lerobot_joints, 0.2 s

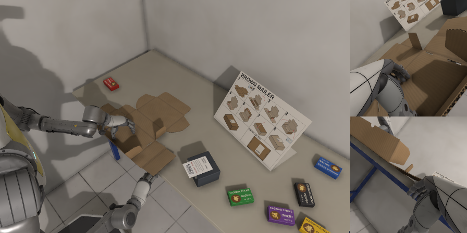R joints -20 7 -24 85 -35 11 32, 445 -114 786, 54 26 -80, 72 35 60, 84, tips 11 1 134, 25 101 135, 6 101 135, -11 102 131. L joints 5 30 -45 112 -2 -66 47, 497 165 868, 1 0 -100, -99 16 -1, 84, tips 10 -1 134, 25 -101 135, 7 -101 135, -11 -102 131. Torso joints 902. Base. Camera 193 -644 1890, 43 53 -73, 77 -64 -1
{"right_j1.pos": -19.8, "right_j2.pos": 6.9, "right_j3.pos": -23.9, "right_j4.pos": 84.9, "right_j5.pos": -34.8, "right_j6.pos": 11.4, "right_j7.pos": 31.5, "right_grip.pos": 81, "right_thumb_x.pos": 10.5, "right_thumb_y.pos": 1.4, "right_thumb_z.pos": 134.0, "right_index_x.pos": 25.1, "right_index_y.pos": 101.3, "right_index_z.pos": 135.3, "right_middle_x.pos": 6.4, "right_middle_y.pos": 101.4, "right_middle_z.pos": 135.3, "right_ring_x.pos": -11.3, "right_ring_y.pos": 101.6, "right_ring_z.pos": 131.3, "left_j1.pos": 4.9, "left_j2.pos": 30.0, "left_j3.pos": -45.1, "left_j4.pos": 112.5, "left_j5.pos": -2.2, "left_j6.pos": -65.6, "left_j7.pos": 46.5, "left_grip.pos": 81, "left_thumb_x.pos": 10.4, "left_thumb_y.pos": -0.6, "left_thumb_z.pos": 133.5, "left_index_x.pos": 25.2, "left_index_y.pos": -101.4, "left_index_z.pos": 134.9, "left_middle_x.pos": 6.6, "left_middle_y.pos": -101.0, "left_middle_z.pos": 135.0, "left_ring_x.pos": -11.3, "left_ring_y.pos": -101.8, "left_ring_z.pos": 131.2, "t1.pos": 902.3, "forward.pos": 0.0, "left.pos": 0.0, "turn_left.pos": 0.0}

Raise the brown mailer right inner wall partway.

{"right_j1.pos": -19.3, "right_j2.pos": 15.4, "right_j3.pos": -29.1, "right_j4.pos": 94.5, "right_j5.pos": -34.4, "right_j6.pos": 4.7, "right_j7.pos": 38.3, "right_grip.pos": 81, "right_thumb_x.pos": 10.6, "right_thumb_y.pos": 1.7, "right_thumb_z.pos": 134.2, "right_index_x.pos": 24.7, "right_index_y.pos": 101.4, "right_index_z.pos": 135.3, "right_middle_x.pos": 6.4, "right_middle_y.pos": 101.0, "right_middle_z.pos": 135.3, "right_ring_x.pos": -11.3, "right_ring_y.pos": 101.5, "right_ring_z.pos": 131.3, "left_j1.pos": 4.7, "left_j2.pos": 29.8, "left_j3.pos": -45.2, "left_j4.pos": 110.7, "left_j5.pos": -2.0, "left_j6.pos": -63.9, "left_j7.pos": 46.6, "left_grip.pos": 67, "left_thumb_x.pos": 12.6, "left_thumb_y.pos": -13.0, "left_thumb_z.pos": 134.7, "left_index_x.pos": 25.2, "left_index_y.pos": -101.4, "left_index_z.pos": 134.9, "left_middle_x.pos": 6.7, "left_middle_y.pos": -99.0, "left_middle_z.pos": 136.6, "left_ring_x.pos": -11.3, "left_ring_y.pos": -102.4, "left_ring_z.pos": 131.3, "t1.pos": 901.2, "forward.pos": 0.2, "left.pos": 0.1, "turn_left.pos": 0.0}
